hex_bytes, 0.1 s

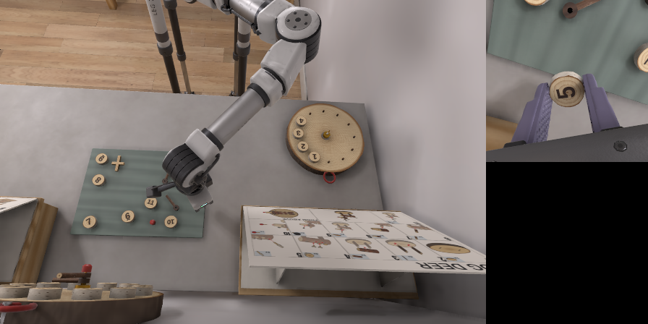R -87 703 190, 0 100 1, -53 -1 85, 33. Base. Camera 1558, 5 92 38, 100 -5 0

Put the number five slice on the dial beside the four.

6CA83C7987FB7FC868CDC800800800
